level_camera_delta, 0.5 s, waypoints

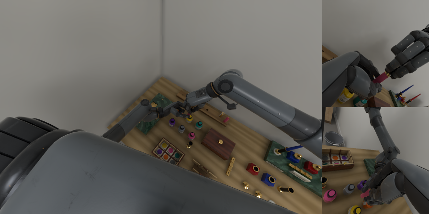R 150 533 289, 1 100 0, -100 1 -2, 2, tips 17 37 124, 24 53 124, 6 59 125, -13 40 66. L 144 586 296, 86 1 -50, -50 1 -86, 9, tips 17 -34 123, 25 -60 124, 6 -59 124, -14 -43 56. Base. Head 20 60. Camera 729, 0 87 50, 100 0 0

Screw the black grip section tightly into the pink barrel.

R498501500501616500498t501514494i500495497m500489495r500500494 L500499500500500500491t503481493i499510496m500507497r500500500 B500500500 E499500
